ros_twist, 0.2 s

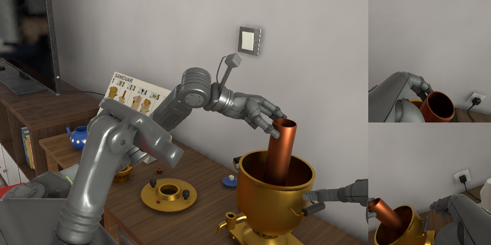R 496 -264 346, 24 84 -48, 95 -31 -7, 96, tips 15 -12 123, 21 106 124, 4 106 125, -13 107 122, -28 104 102. L 634 -53 349, 26 -80 -54, -95 -31 -1, 47, tips 15 -16 124, 24 -79 125, 6 -76 125, -10 -43 56, -22 -42 50. Camera -2 -432 652, 61 69 -39, 76 -65 4

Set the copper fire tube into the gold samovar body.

right_twist: {linear: {x: 0.000, y: 0.000, z: 0.000}, angular: {x: 0.00, y: 0.00, z: 0.00}}
right_gripper: {position: 0.096}
right_thumb: {thumb_x: 0.000, thumb_y: 0.000, thumb_z: 0.000}
right_index: {index_x: 0.000, index_y: 0.000, index_z: 0.000}
right_middle: {middle_x: 0.000, middle_y: 0.000, middle_z: 0.000}
right_ring: {ring_x: 0.000, ring_y: 0.000, ring_z: 0.000}
right_little: {little_x: 0.000, little_y: 0.000, little_z: 0.000}
left_twist: {linear: {x: 0.001, y: 0.002, z: -0.022}, angular: {x: 0.00, y: 0.00, z: 0.00}}
left_gripper: {position: 0.032}
left_thumb: {thumb_x: 0.000, thumb_y: 0.000, thumb_z: 0.000}
left_index: {index_x: 0.000, index_y: 0.000, index_z: 0.000}
left_middle: {middle_x: 0.000, middle_y: 0.000, middle_z: 0.000}
left_ring: {ring_x: 0.000, ring_y: 0.000, ring_z: 0.000}
left_little: {little_x: 0.000, little_y: 0.000, little_z: 0.000}
